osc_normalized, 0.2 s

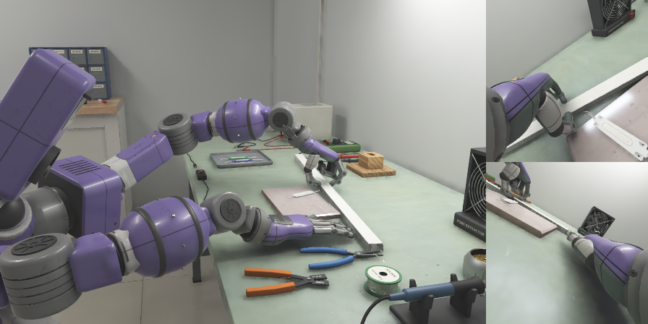R 660 343 716, 19 40 -90, 63 65 42, 26, tips 55 104 74, 26 140 101, 5 150 105, -18 144 97. L 586 632 771, 11 -6 -99, -81 -59 -5, 13, tips 18 -27 107, 17 -64 109, 7 -45 62, -10 -43 56. Camera 964 -346 1111, -53 81 -25, 84 55 -1

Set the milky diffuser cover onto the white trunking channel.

[0.000, 0.000, 0.000, 0.000, 0.000, 0.000, 0.44, 0.000, 0.000, 0.000, 0.000, 0.000, 0.000, 0.000, 0.000, 0.000, 0.000, 0.000, 0.000, -0.001, 0.001, 0.033, 0.004, 0.020, 0.014, 1.00, 0.000, 0.000, 0.000, 0.000, 0.000, 0.000, 0.000, 0.000, 0.000, 0.000, 0.000, 0.000]
